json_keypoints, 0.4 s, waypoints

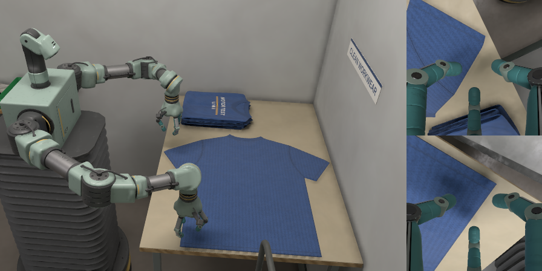R 596 -304 861, 0 0 -100, -100 0 0, 56, tips 0 -36 146, 31 18 146, -31 18 146. L 479 201 921, 0 0 -100, -100 0 0, 43, tips 0 35 145, 24 -13 144, -24 -13 144. Base. Camera 667 -1245 1936, -3 81 -58, 100 6 4
{"right": {"points": [596.0, -304.1, 981.2, 633.8, -304.0, 861.1, 557.8, -303.9, 861.2], "thumb": [0.0, -35.9, 146.3], "index": [31.2, 17.9, 146.5], "middle": [-31.3, 17.9, 146.5]}, "left": {"points": [479.3, 201.0, 1041.4, 447.4, 201.1, 921.5, 510.6, 201.0, 921.3], "thumb": [0.0, 34.6, 145.4], "index": [23.6, -13.4, 144.4], "middle": [-23.6, -13.4, 144.4]}, "base": [0.0, 0.0, 0.000]}

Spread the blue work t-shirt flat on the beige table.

{"right": {"points": [597.9, -308.1, 945.0, 635.7, -307.8, 824.9, 559.5, -307.8, 825.1], "index": [31.2, 18.0, 146.1], "middle": [-31.2, 18.0, 146.1]}, "left": {"points": [491.3, 182.0, 946.1, 453.1, 181.6, 826.0, 530.2, 181.6, 826.2], "thumb": [0.0, 36.6, 146.4], "index": [31.6, -18.2, 146.2], "middle": [-31.6, -18.2, 146.2]}, "base": [-0.1, 0.1, 0.000]}
